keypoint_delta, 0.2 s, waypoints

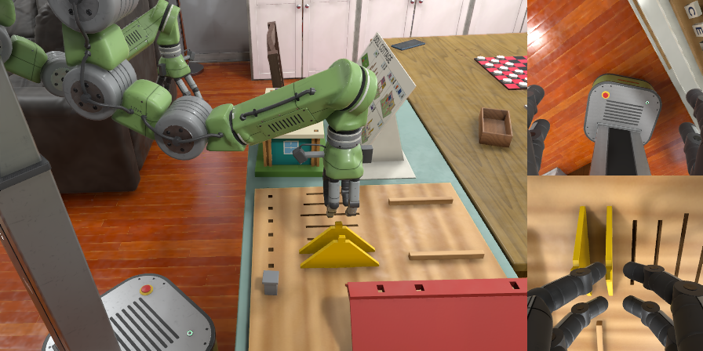R 125 543 668, 0 100 1, -2 -1 100, 15, tips 19 -16 147, 18 16 147, -18 15 146, -18 -15 146. L -279 552 1194, 0 100 0, 82 0 -58, 126, tips 18 74 147, 18 -74 147, -18 -74 147, -18 74 147. Base. Camera 679, -2 57 82, 100 4 0

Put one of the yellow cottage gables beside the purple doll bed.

R501514493500500494502501503t500500499i500499499m500500500r500500500 L500500500499500501499500501 B500500500
